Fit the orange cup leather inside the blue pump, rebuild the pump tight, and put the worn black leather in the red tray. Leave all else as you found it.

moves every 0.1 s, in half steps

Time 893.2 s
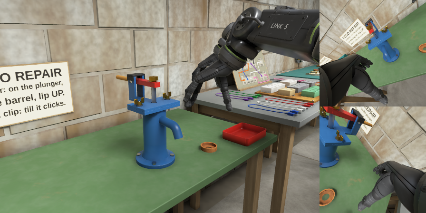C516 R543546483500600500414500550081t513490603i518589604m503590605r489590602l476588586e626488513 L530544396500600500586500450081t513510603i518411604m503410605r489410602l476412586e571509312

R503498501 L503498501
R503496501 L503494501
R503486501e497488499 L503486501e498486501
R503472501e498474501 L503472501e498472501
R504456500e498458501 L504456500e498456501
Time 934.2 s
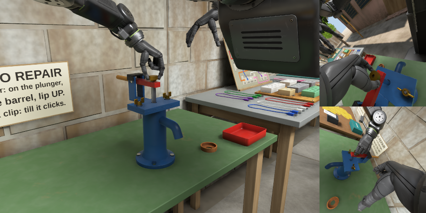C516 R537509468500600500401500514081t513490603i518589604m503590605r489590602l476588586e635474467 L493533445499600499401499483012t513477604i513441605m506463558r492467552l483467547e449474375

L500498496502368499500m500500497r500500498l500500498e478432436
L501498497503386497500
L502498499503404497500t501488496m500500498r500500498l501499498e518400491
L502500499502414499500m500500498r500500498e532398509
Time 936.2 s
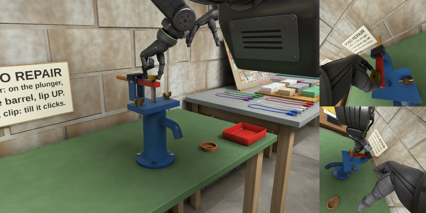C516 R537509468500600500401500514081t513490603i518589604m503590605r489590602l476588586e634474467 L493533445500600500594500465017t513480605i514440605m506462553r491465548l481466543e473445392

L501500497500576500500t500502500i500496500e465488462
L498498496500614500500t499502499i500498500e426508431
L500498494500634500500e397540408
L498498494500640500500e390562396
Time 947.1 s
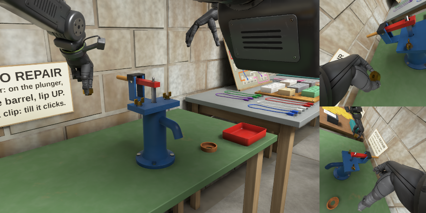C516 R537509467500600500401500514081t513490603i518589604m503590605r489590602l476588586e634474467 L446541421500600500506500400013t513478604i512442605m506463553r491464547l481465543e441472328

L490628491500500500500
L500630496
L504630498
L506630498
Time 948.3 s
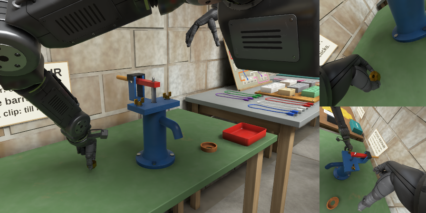C516 R537509467500600500401500514081t513490603i518589604m503590605r489590602l476588586e634474467 L445596420501600500506500400013t513478604i512442605m506463553r491464547l481465543e443501343

Lt501490498i502510498
Lt501494499i501506499
Lr500500501l501500501
Lm500500501
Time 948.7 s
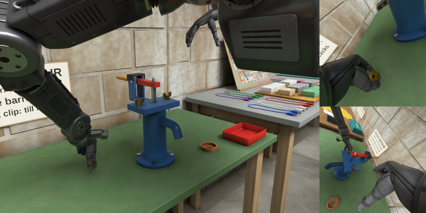C516 R537509467500600500401500514081t513490603i518589604m503590605r489590602l476588586e634474467 L445596420500600500506500400014t513479604i512442605m506463553r491464547l481465543e444501343

hold
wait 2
L503498501
hold
hold
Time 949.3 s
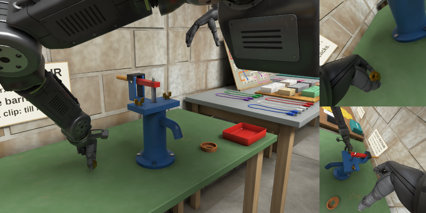C516 R537509467500600500401500514081t513490603i518589604m503590605r489590602l476588586e634474467 L445596421500600500506500400014t513479604i512442605m506463554r491464548l482465544e444501343

hold
L502514499
L504528498
L504536498
L502530499
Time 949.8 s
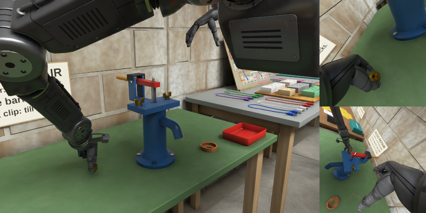C516 R537509467500600500401500514081t513490603i518589604m503590605r489590602l476588586e634474467 L445600421500600500506500400014t513479604i512442605m506463554r491464548l482465544e445504344

L501518497
L501508497t500495499i501505499
Lt500498500i500502500
Lt500501500i500499500
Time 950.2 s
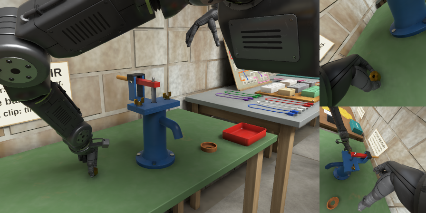C516 R537509467500600500401500514081t513490603i518589604m503590605r489590602l476588586e634474467 L445603421501600500506500400015t513479605i512442605m506463554r491464548l482465544e445506345

Lt500501500i500499500
Lt500502500i500498500
Lt500502500i500498500
Lt500506500i500495500m500500501r500500501l500500501
Lt500508500i500493500m500501504r500501504l500502502
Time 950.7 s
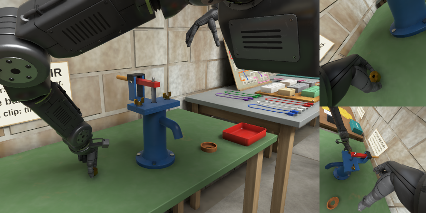C516 R537509467500600500401500514081t513490603i518589604m503590605r489590602l476588586e634474467 L445603421500600500506500400022t513484605i512437606m506463555r491464549l482465544e445506345

Lt500506500m500501506l501502503
Lm500500505r500501505l500501502
Lm500500504r500501503
Lr500501503l500500501
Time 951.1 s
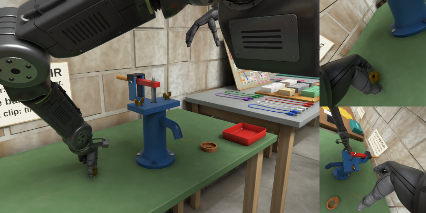C516 R537509467500600500401500514081t513490603i518589604m503590605r489590602l476588586e634474467 L445603421500600500506500400028t513489605i512432606m506464561r491466554l482467547e445506345

hold
Ll501500501
Ll501500501
Ll500500501
Ll500500501
Ll500500502
hold
Rm500499500
Ri498500500m500487500r500493501l500499501
Ri497500500m500460488r500468497l501483506
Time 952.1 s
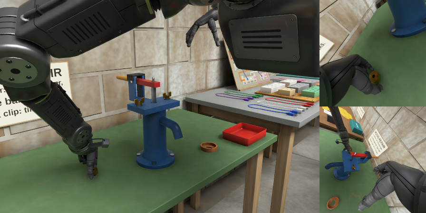C516 R537509467500600500401500514081t513490603i517589604m503586605r489588602l476588586e634474467 L445603421500600500506500400028t513489605i512432606m506464562r491466555l482467550e445506345

Ri496500500m501454471r501447475l505456499
Ri497500500m502465461r502455458l506448476
Rm502485470r501478462l504466460
Rm501496485l501490469
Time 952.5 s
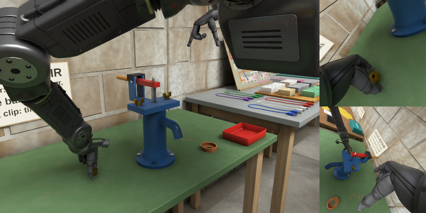C516 R537509467500600500401500514062t513490603i513589604m505538572r491534570l482536575e634474467 L445603421500600500506500400028t513489605i512432606m506464562r491466555l482467550e445506345

Rl500501485
Rr501500498l500500496
R495510493t500505501i500495501r500501496l500500497 L502486499t499505500i500495500
R485528485t500511501i500489501 L502460499t499509500i500491500
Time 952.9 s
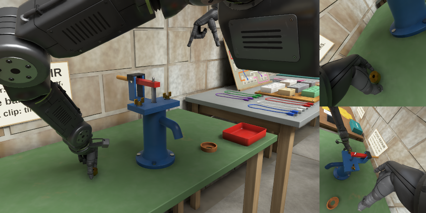C516 R537509467500600500401500514059t513491604i513587605m505537563r492534558l482533551e634474467 L445602421500600500506500400030t513490605i512431606m506464562r491466555l482467550e445506345

R470552474500498500500t500508501i500492501 L502428499t500508500
R456574462t500506500i500498499 L502400499e477430481
R447592455t500502500i500500499 L502382499e477414475
R443600452500498500500t500515501i500486501m500500498r500500499 L501372497e481412469
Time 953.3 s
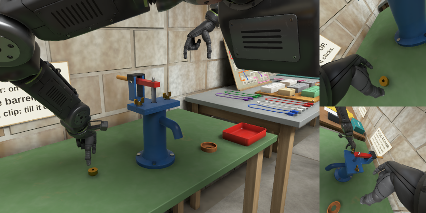C516 R530520462500600500401500514045t513500604i513579605m505537563r491534556l482533550e627479470 L445588421500600500506500400041t513498605i512424606m506464562r491466555l482467550e442496341

R442600453501496502500t500502500i500498500m500500499r501500500 L506368498e486416467
R443598452 L507368497e492426464
R449588456m500500501 L517368499e496432463
R459572463501498502500 L530372499e498444464
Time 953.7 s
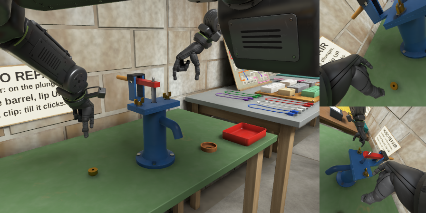C516 R520537455500600500401500512041t513503605i513576605m505537562r492534555l482533550e616487472 L446565421500600500506500400042t513498605i512424606m506464562r491466555l482467550e440482334

R472550475r499500500 L550380501
R486526486 L573394504500502500500
L596414506500506500500
R501502497500500500500 L613440507500508500500
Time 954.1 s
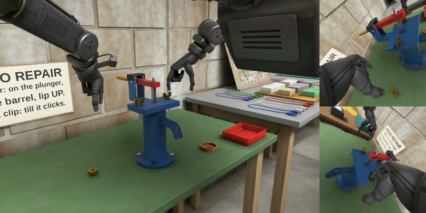C516 R516544451500600500401500511042t513502604i513577605m505537562r491534555l482533550e611491472 L454549421500600500506500400042t513498605i512424606m506464562r491466555l482467550e440476330

L622464508499508498500
L627486508499508498500e497496560
L616500508
L596504506500506500500
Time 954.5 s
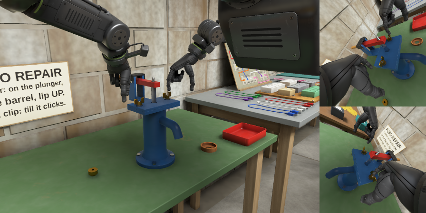C516 R516544451500600500401500511043t513502604i513577605m505537562r491534555l482533550e611491472 L476543423500600500501500400042t513498605i512424606m506464562r491466555l482467550e440476338

L566506503
L537502500
hold
hold
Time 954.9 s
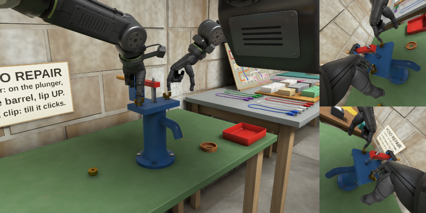C516 R516544451500600500401500511043t513502604i513577605m505537562r491534555l482533550e611491472 L485544424500600500499500400042t513498605i512424606m506464562r491466555l482467550e440477343

R502498499
hold
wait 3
R503498497
hold
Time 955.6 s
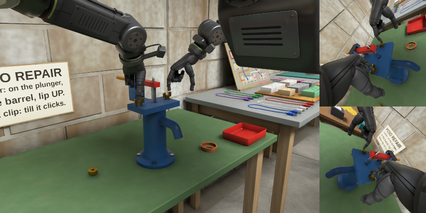C516 R516544451500600500401500511043t513502604i513577605m505537562r491534555l482533550e611491472 L485544423500600500499500400042t513498605i512424606m506464562r491466555l482467550e440477343

hold
R502498499
hold
R502498499
hold
R504504498 L498500505
R507514497 L488504513
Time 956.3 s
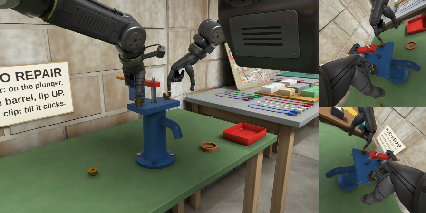C516 R516544451500600500401500511043t513502604i513577605m505537562r491534555l482533550e611491472 L484544424500600500499500400042t513498605i512424606m506464562r491466555l482467550e440477343

R507524495 L479508524
R505528496 L475514528
R507522501 L478520524
R510514509 L486524514
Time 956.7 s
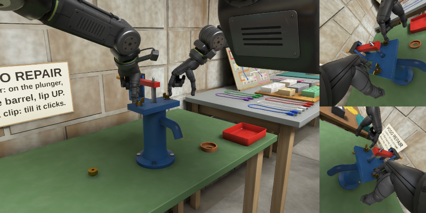C516 R517548451500600500401500511043t513502604i513577605m505537562r491534555l482533550e612493471 L480547429500600500499500400042t513498605i512424606m506464562r491466555l482467550e440478345

R511504515 L491520499
R507500517 L493512488
R503498518 L493504479
R498498516 L495500476
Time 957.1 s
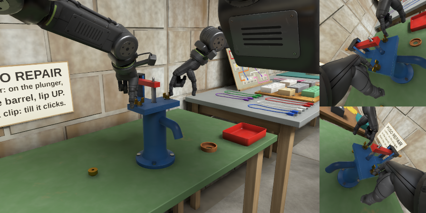C516 R518549455500600500401500511043t513502604i513577605m505537562r491534555l482533550e613493471 L479549427500600500499500400042t513498605i512424606m506464562r491466555l482467550e440479344

R495498515 L497500477
R494498511i499500500 L501498480
R492498512 L504500483
R492500512 L505500487
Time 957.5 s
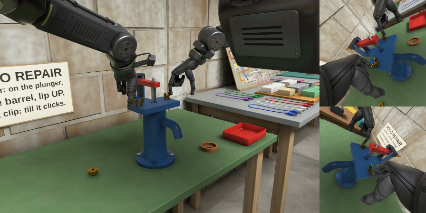C516 R517549456500600500401500511041t513502604i514574606m505537562r491534555l482533550e613492471 L479549424500600500499500400043t513498605i512421605m506464562r491466555l482467550e440479341

R490500513i497504499 L509500490
R490498508 L511498489i501503500
R489498505i498505499 L513498488i502505501
R486498502i498506499 L513498490
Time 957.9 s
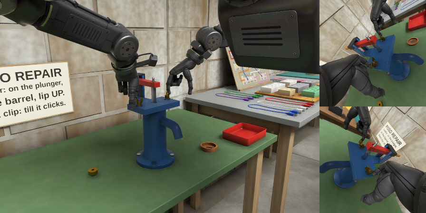C516 R515549458500600500401500511041t513502604i512574605m505537562r491534555l482533550e611492471 L480549422500600500499500400043t513498605i512421605m506464562r491466555l482467550e440480340

R482498499 L515498494i502505501
R481498495i499506499 L517498495
R481498491i500506500 L521498498i502505500
R482498483 L525498503
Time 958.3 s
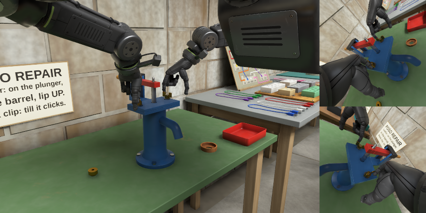C516 R512549458500600500401500511043t513502604i511578605m505537562r491534555l482533550e608493471 L482549422500600500500500400041t513498605i512425605m506464562r491466555l482467550e440480340

R486498477i502505500 L527498508
R493498473i502503500 L526500515e501498534
R501500471 L523500519i502499501e502496536
R508500473i502500500 L517500525
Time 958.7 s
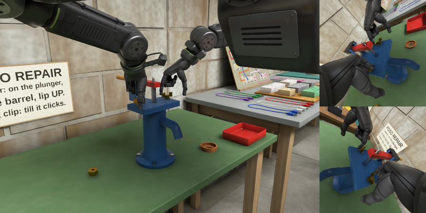C516 R510549453500600500401500511045t513502604i511581605m505537562r491534555l482533550e606494471 L486549424500600500500500400039t513498605i513429606m506464562r491466555l482467550e440480345

R516500476 L509498527i501496500
R521498478i503497500 L502498527i501494500
R525498483e515494500 L495498524i500493499
R528498489i502495500 L486498519i500492499
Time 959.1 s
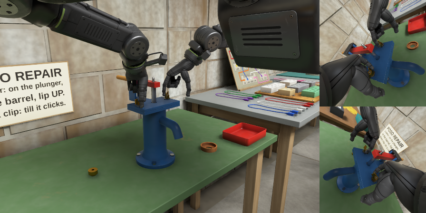C516 R513548451500600500401500511045t513502604i513581605m505537562r491534555l482533550e607494471 L486549428500600500499500400039t513498605i514428606m506464562r491466555l482467550e441480349

R529498497i501494500 L481498512i499492499
R528500504i500493501 L476498504i498493499
R522498511i500493501 L475498497
R518498518 L477498490
